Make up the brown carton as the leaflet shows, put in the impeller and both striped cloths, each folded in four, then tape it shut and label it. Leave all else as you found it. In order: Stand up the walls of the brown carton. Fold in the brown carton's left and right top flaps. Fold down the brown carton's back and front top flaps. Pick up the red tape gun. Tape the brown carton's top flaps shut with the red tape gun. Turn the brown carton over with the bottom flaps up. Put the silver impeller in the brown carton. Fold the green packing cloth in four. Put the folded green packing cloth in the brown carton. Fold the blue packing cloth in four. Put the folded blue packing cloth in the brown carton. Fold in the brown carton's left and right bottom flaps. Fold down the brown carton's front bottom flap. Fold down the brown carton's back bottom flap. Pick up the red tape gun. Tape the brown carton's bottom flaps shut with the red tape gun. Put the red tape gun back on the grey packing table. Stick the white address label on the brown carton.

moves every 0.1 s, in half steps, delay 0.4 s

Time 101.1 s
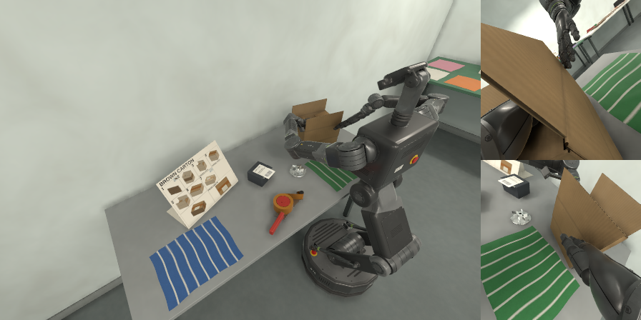C542 R654726538501594467416519551030t556604575i527644597m504653602r482645597l460622585e752679530 L605740565540591512413541474029t555396574i526356597m504347602r483355597l461380588e555700481

R494498513r497501498
R496498514
R494498513r497502497l500501499 Lt504501499
R493498515 Lt505501499
R493498515r496503496 Lm502501501
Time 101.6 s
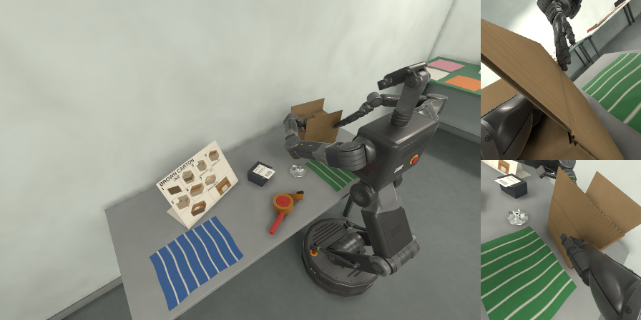C542 R654726542501594467416519551030t556604575i527644597m504653602r484644599l460622586e751680531 L605740566540591512413541473029t553395575i526356597m504347602r483355597l461380588e555700481

R495498511r496504496 Lt506502499
R496498505 Lt506502499
Rr498502497 Lm501502502
Rr499503496
Lt504502500
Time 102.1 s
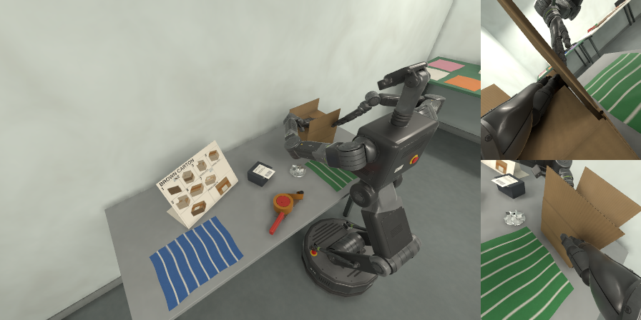C542 R653726545501594467416519551030t556604575i527644597m504653602r483643599l460623585e749681532 L605740566540591512413542473029t554395574i526356597m504346602r483355597l461380588e555700481

R500494496r499503497
R504486491 Lm501502502
R509476484r500502497
R512472479r500503496 Lt507503500m501502503
R509472475r501499501 Lm501501502
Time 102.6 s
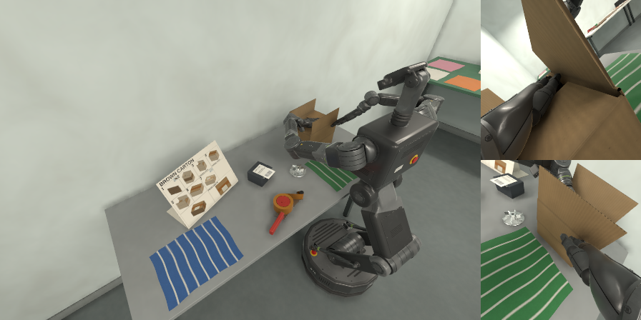C542 R652726546501594467416519551030t556604575i527644597m504653602r481645597l460623585e749682533 L605740566540591512413542473029t556396574i526356597m504347602r483355597l461380588e555700481

R495468478r502498503 Lm500502502
R479462479498502499500 L499500497t503501501m499502502
R468458479496502498500 L499502497t502501501
R466460478 Lt501500501m498501502
R466460478497500497500 L499502497t499500500
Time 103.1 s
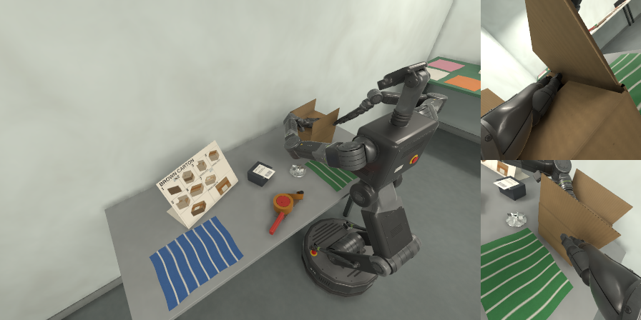C542 R654722543501595467416518551030t556604575i527644597m504653602r481648594l460623585e751679531 L605740565540591512413542473031t559398574i526356597m506347602r483355597l461379588e555700481

R466458478 L499502497t497499500
R468458479496502498500 Lt499500500m498501501
R468460479 L500502500t496499500
R467460481496502498500 Lt497499500m498501501
R469462482 Lm498501501
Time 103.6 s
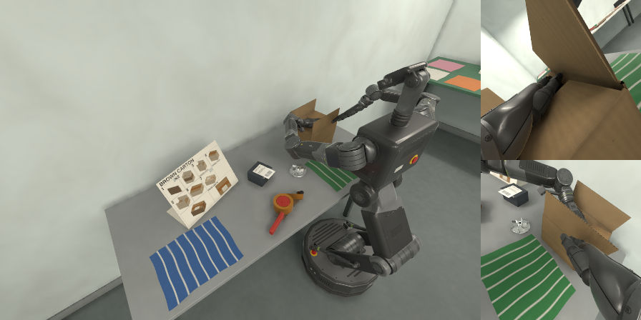C542 R648713538502594466417521552030t556604575i527644597m504653602r483645597l460623585e744682537 L605740565540591511413542474031t559398575i526356597m506346602r483355597l461379588e555700481

R480474487 L499500497t500499500l500501501
Lt501500500m498502501l499498497
Lt500499500
Lm499503503
Lr500500501
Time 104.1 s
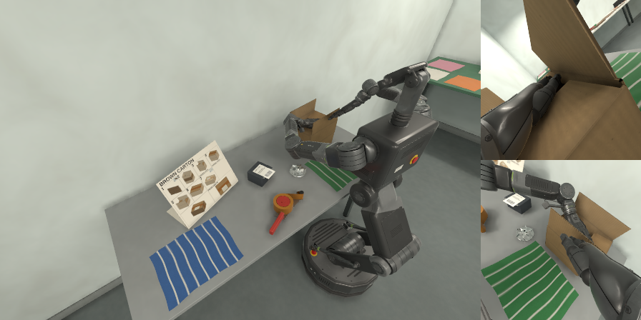C542 R640703534503593463418523552030t556604575i527644597m504653602r483645597l460623585e732683545 L605741566540591512413542474030t555396575i526356597m505346601r483355597l461379588e556700481

Lt498499500m500503504
Lt500500499l500498497
R498500499 Lt501500500r500499499
Lt498499500r500499498
Lt494498501m500502502
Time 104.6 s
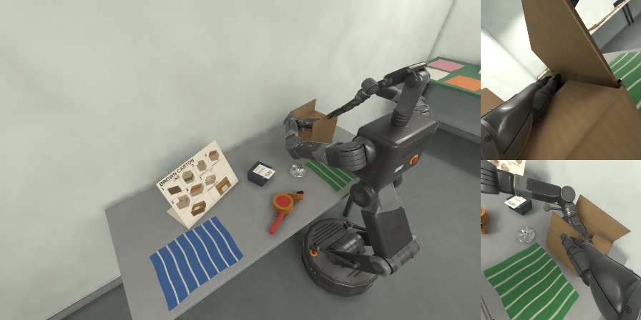C542 R640702533503593463418523552030t556604575i527644597m504653602r483645597l460623585e731683546 L605741565540591512413542474029t555396574i526356597m503347601r482355597l460379588e556701481

Lt496499501
Lr500499499
hold
R496498500 Lm501502502
R494498504e495494502 Lt502501500r499498497
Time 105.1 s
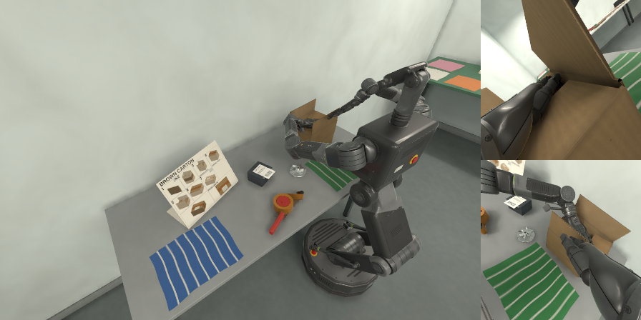C542 R639702534503593463418523552030t556604575i527644597m504653602r483645597l460623585e731683546 L605741565540591512413542474028t554395574i526356597m504347602r483355598l461380588e556701481

R490496508 Lt503501500
R490496508 Lt504501499
R490498508 Lt505501499
R491500509502500501500m500500501r500499500 Lt504501499m500502503r500498498
R491500511504500502500 Lt503501500
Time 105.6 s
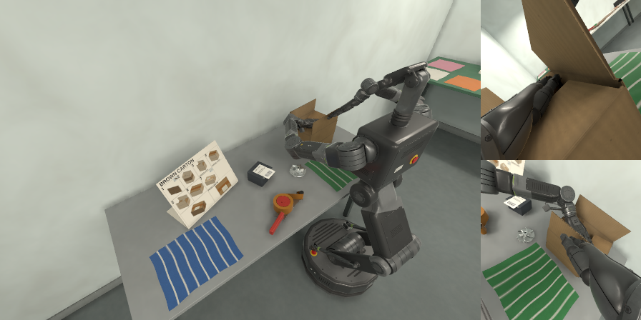C542 R639702534503593463418523552030t556604575i527644597m504653602r483645597l460623585e730683546 L605741566540591512413541474028t552395575i526356597m504347602r482354597l461380588e556700481

R491502511m500501499r499501499 Lt501501500m501501502r500498497
R488502512504502502500m499501498r499501500 Lr500500499
R488502512r499501499 Lm501501501r500501501
R489502510504500502500m499503497 Lm501503503
R491504511505500502500r499502497 Lt502501500m501502502
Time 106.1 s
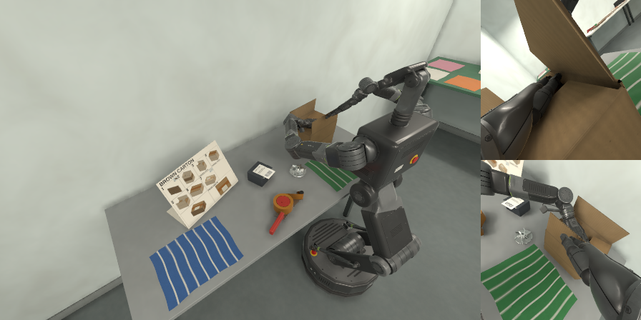C542 R637702537502593464418522552029t556604575i527644597m505652604r483644599l460623585e728683547 L605741565540591512413542473030t557396574i526356597m504347603r482354596l461380588e556700481

R491508511505500504500m498505495r499504495 Lt500500501m501501500
R491508511505500504500m498503496 Lt501500500m501501500r500501501
R489508510505500502500m498505494r499504494
R489508510507500503500r500504494 Lt504501500m501502502
R490508508m498506493r500504493 Lm501502503
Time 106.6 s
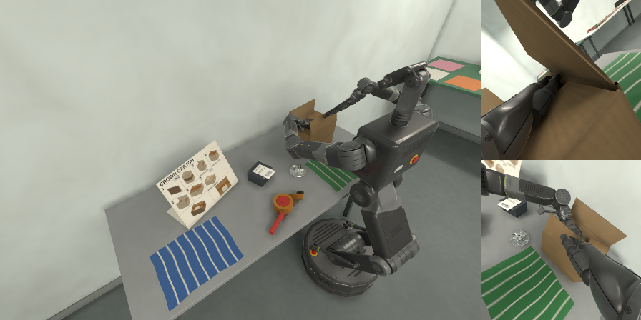C542 R635703540500594467417519553028t556604575i527644597m505650606r483642602l460623585e727683547 L605741566540591511413542473030t555396574i526356597m504347603r482354597l461379588e556700481

Rr500504493 Lt506502500
Rm498506492r499504493 Lt507503499
Rm498507491r499504493 Lm501501501
Rm498508490r499503493 Lt508503499
Rr499504492 Lt506502500
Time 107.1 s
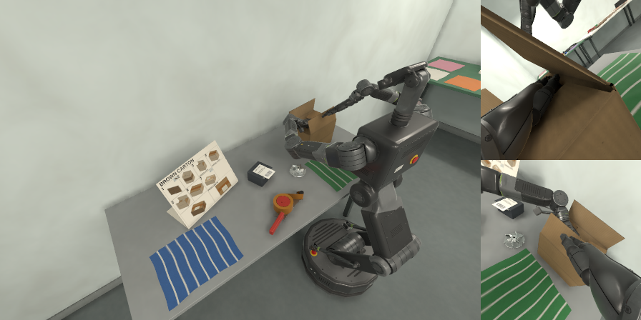C542 R633706543497596471417514554028t556604575i527644597m505650606r483643600l460623585e728685546 L604741566541591511413542473028t552395575i526356597m504347602r482355597l461379588e556700481

R494502504503502503500r499502494 Lt508502500
R492506507505502504500r500502495 Lm501500501l500501501
R491510511505500504500m498506492r500502496 Lt507502500l500498497
R491510511505500502500r500501499 Lt510504500
R489510510507502503500r500499504 Lm500503504
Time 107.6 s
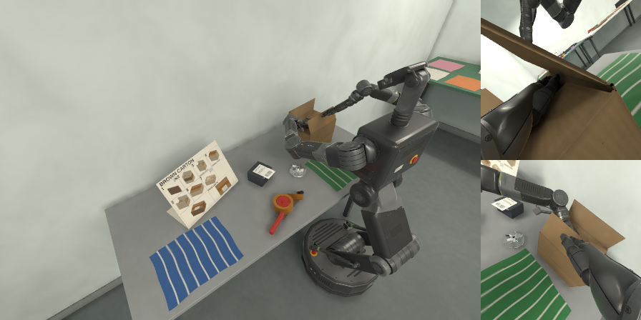C542 R633706543498596471417514554029t556604575i527644597m505653602r482645595l460623585e728685546 L604741566541591511413542473029t553396574i526356597m504347602r482355598l461379588e556700481

R490510508507502503500m497505494r500498505 Lm500504504
R493506506m496505494r500498504 Lt510504499
Rr500498504 Lt510504499m499502502l499498497
Lm499499499
Rm496502497 Lt508503499m498499499
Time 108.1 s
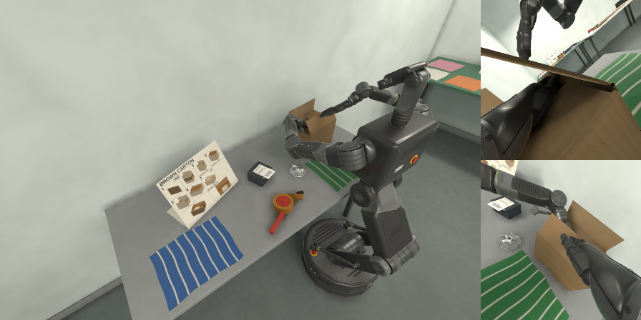C542 R631709545494597475416509554030t556604575i527644597m505654601r482648592l460623585e728686546 L605741566541591511413542473029t553395574i526356597m506346602r482355597l461380588e556700481

Lt509503499m498499498
R497500501m496501498 Lt508503499m498500499
R497506503500502500500
R496510505501502503500m496502498 Lt509503499
R496512505503502503500 Lt508503499m499501501r501500500
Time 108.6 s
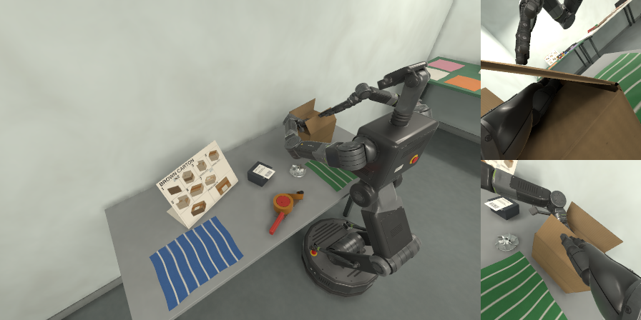C542 R630709546493597477416507554031t556604575i527644597m505656599r482645598l460623585e728687545 L605741566540591511413542473030t555396574i526356597m506346602r482355597l461380588e556700481

R495512506505502502500m496501499r500500499 Lt507502499
R495514506505502502500m496501498 Lt505502499m499502502
R495514506504500502500m497501499
R495514506504500502500m497500500 Lt504501500m500502502r500501501
R495512506504502502500m498498502 Lt503500500m500502503
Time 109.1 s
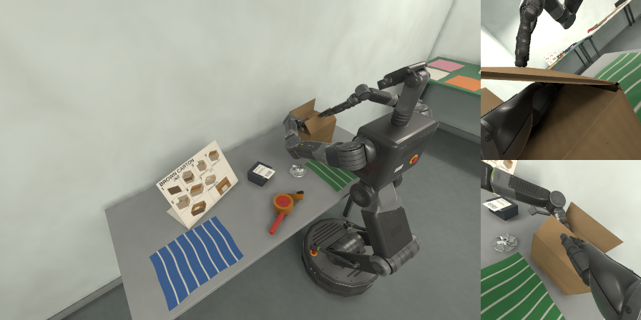C542 R629711547491597479416504555031t556604575i527644597m504656598r482645598l460623585e729688545 L605741566540591511413542473030t556397574i526356597m504346601r482355597l461380588e556700481

Rm499499502 Lt502500500
R497506501m500498502 Lt500500499
Rm500497504r498501499 Lt501500499m500501502
Rm500496505 Lt499499499m501501502
Rm500496505 Lt501500500m501501501
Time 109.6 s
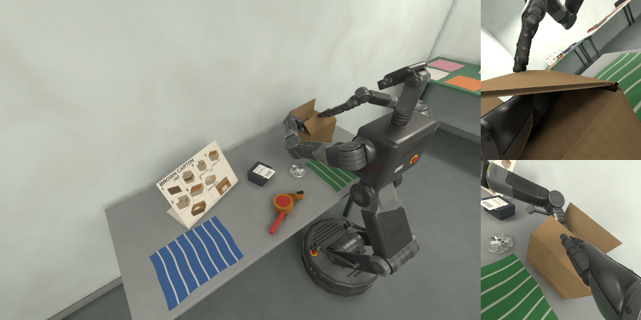C542 R628714549488598484416499555031t556604575i527644597m502657598r484644598l460623585e730689544 L605741566540591511413542473030t555396574i526356597m504347601r483355597l461380588e556700481

Rr498501500 L497498497t499499500
Rm501497504 L489496495502498501500t498499500m502501501
R500502496m501496504 L483494494t499500500
Rm500497504 L478494495500496500500t501501500
Rm500497504 L479494497m500499498
